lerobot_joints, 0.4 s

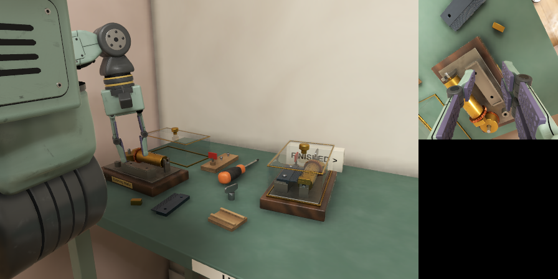R joints -92 101 73 114 69 96 105, 591 209 924, 4 -9 -99, -75 65 -9, 38. Torso joints 593. Base. Camera 80 -282 1143, 84 47 -28, 48 -88 -3
{"j1.pos": -91.9, "j2.pos": 101.0, "j3.pos": 72.9, "j4.pos": 114.0, "j5.pos": 69.1, "j6.pos": 96.1, "j7.pos": 104.8, "grip.pos": 32, "t1.pos": 593.4, "forward.pos": 0.0, "left.pos": 0.0, "turn_left.pos": 0.0}

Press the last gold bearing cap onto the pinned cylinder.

{"j1.pos": -91.6, "j2.pos": 102.5, "j3.pos": 77.5, "j4.pos": 123.3, "j5.pos": 65.8, "j6.pos": 97.2, "j7.pos": 117.5, "grip.pos": 32, "t1.pos": 593.5, "forward.pos": 0.0, "left.pos": 0.0, "turn_left.pos": 0.0}
